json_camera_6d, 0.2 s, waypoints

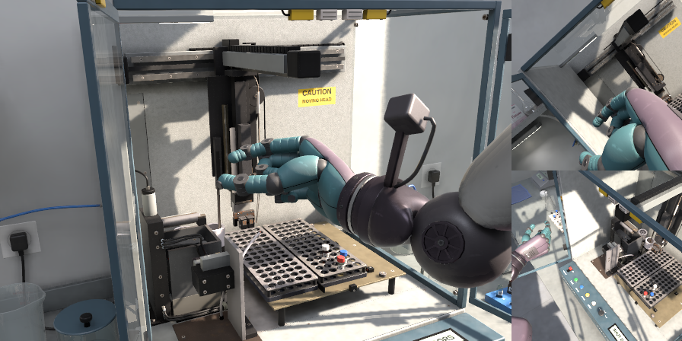R -22 -2 501, -98 6 21, 15 -50 85, 23, tips 15 20 124, 16 72 125, 6 44 75, -10 40 66, -21 39 59. Camera 496, -3 -96 -28
{"arm": {"position": [-0.022, -0.002, 0.501], "rotation": [-0.152, -0.865, -0.478, 0.152, -0.499, 0.853], "gripper": 0.023, "thumb": [0.015, 0.020, 0.124], "index": [0.016, 0.072, 0.125], "middle": [0.006, 0.044, 0.075], "ring": [-0.010, 0.040, 0.066], "little": [-0.021, 0.039, 0.059]}}

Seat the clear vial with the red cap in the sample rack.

{"arm": {"position": [0.012, 0.019, 0.559], "rotation": [-0.277, -0.904, -0.326, 0.285, -0.402, 0.870], "gripper": 0.013, "thumb": [0.015, 0.029, 0.124], "index": [0.015, 0.068, 0.125], "middle": [0.006, 0.044, 0.075], "ring": [-0.010, 0.041, 0.066], "little": [-0.021, 0.039, 0.059]}}
